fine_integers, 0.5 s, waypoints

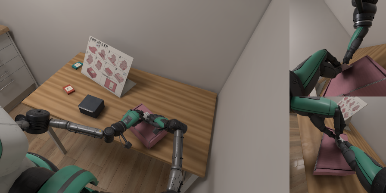R 517 -309 84, -10 11 -99, 73 69 0, 29, tips 55 104 74, 27 143 97, 4 153 102, -17 145 97, -40 123 85. L 532 -218 137, 66 -28 -70, -65 26 -71, 0, tips 15 -40 124, 22 -50 125, 4 -52 124, -12 -50 121, -27 -49 109. Base. Camera 7 -389 937, 64 20 -74, 37 -93 6
51685,-30886,8379,-11856,-27572,-952,2923,5525,10398,7404,2717,14315,9656,433,15328,10189,-1739,14472,9745,-3952,12279,8520,53248,-21775,13746,-14316,21280,-9049,0,1548,-3978,12391,2193,-4959,12546,405,-5238,12421,-1199,-4951,12055,-2742,-4856,10934,0,0,0

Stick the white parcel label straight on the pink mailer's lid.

51685,-30886,5779,-11748,-27650,-950,2820,5553,10392,7351,2726,14302,9689,412,15332,10183,-1735,14385,9807,-3951,12278,8522,53237,-21795,13632,-14316,21280,-9047,51,1623,-5202,11971,1984,-4173,12199,422,-4957,12290,-1196,-4851,12048,-2707,-4926,10927,-16,-8,4
